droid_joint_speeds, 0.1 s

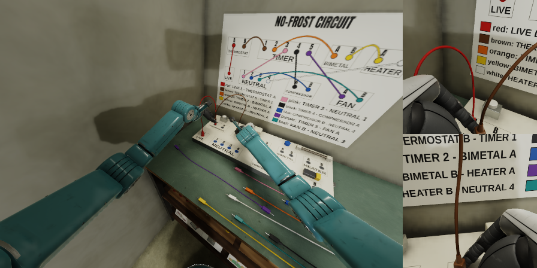R joints 52 8 -39 64 -11 -58 109, 721 -139 54, 59 37 -72, 58 -81 5, 0, tips 16 37 124, 16 57 126, 6 45 63. L joints 61 4 -37 62 29 -51 64, 702 -1 133, 19 -68 -71, -96 -27 0, 1, tips 14 -36 125, 16 -58 126, 7 -45 64. Torso joints 322. Base. Camera 146 8 525, 74 7 -66, 10 -100 0

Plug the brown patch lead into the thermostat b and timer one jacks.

[0.00, -0.05, -0.01, -0.17, -0.06, 0.13, 0.06, 1.00, 0.000, 0.000, 0.000, 0.000, 0.000, 0.000, 0.000, 0.000, 0.000, 0.01, -0.01, 0.00, -0.04, 0.01, 0.02, -0.02, 0.99, 0.000, 0.000, 0.000, 0.000, 0.000, 0.000, 0.000, 0.000, 0.000, -0.001, 0.000, 0.000, 0.00]
